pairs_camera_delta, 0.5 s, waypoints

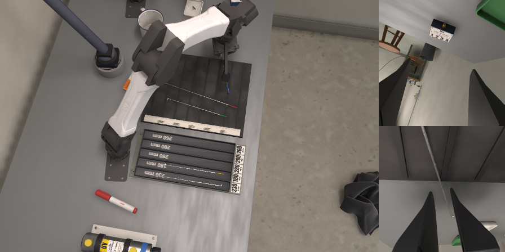R 112 -245 1170, -4 -6 100, -99 15 -4, 22. L 43 -520 1160, 72 28 63, -8 -87 48, 75. Camera 1032, -1 -35 -94

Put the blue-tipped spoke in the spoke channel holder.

R: position x=+1 y=+3 z=+11 rotation rx=+0.4 ry=+0.3 rz=+0.0
